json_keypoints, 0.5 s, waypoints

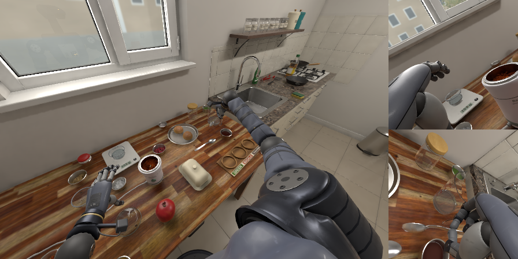R 583 -605 175, -5 -9 -100, 90 -44 0, 0, tips 18 38 106, 19 51 108, 7 44 64, -10 43 57, -21 41 52. L 497 42 173, 54 -37 -76, -73 24 -64, 96, tips 15 23 117, 21 -117 117, 4 -117 118, -13 -118 115, -27 -112 97. Base. Head -37 41. Camera 118 -51 682, 60 -45 -66, -60 -80 0
{"right": {"points": [588.1, -594.5, 294.3, 573.5, -600.5, 175.0, 591.5, -609.3, 174.9], "thumb": [18.5, 37.6, 106.2], "index": [19.2, 50.7, 107.9], "middle": [6.6, 44.2, 63.9], "ring": [-10.3, 42.7, 56.6], "little": [-21.5, 41.5, 51.8]}, "left": {"points": [432.9, 86.6, 264.3, 454.8, 56.5, 136.3, 539.7, 28.1, 210.1], "thumb": [15.3, 23.1, 117.1], "index": [21.1, -116.8, 117.4], "middle": [3.7, -117.1, 118.5], "ring": [-12.8, -117.9, 114.9], "little": [-27.3, -111.6, 97.0]}, "base": [0.0, 0.0, 0.000], "head": [-0.640, 0.717]}

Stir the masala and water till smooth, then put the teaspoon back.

{"right": {"points": [587.8, -594.2, 294.6, 573.3, -600.3, 175.2, 591.2, -609.2, 175.2], "thumb": [19.2, 42.2, 103.6], "index": [19.8, 47.4, 106.4], "middle": [6.6, 44.3, 64.6], "ring": [-10.6, 43.0, 56.9], "little": [-21.1, 41.5, 51.9]}, "left": {"points": [432.5, 86.9, 264.4, 454.4, 56.7, 136.4, 539.3, 28.4, 210.2], "thumb": [14.7, 23.3, 117.1], "index": [20.7, -117.5, 116.9], "middle": [3.8, -117.2, 118.4], "ring": [-12.7, -118.0, 114.9], "little": [-28.3, -114.0, 95.4]}, "base": [0.1, 0.0, -0.306]}
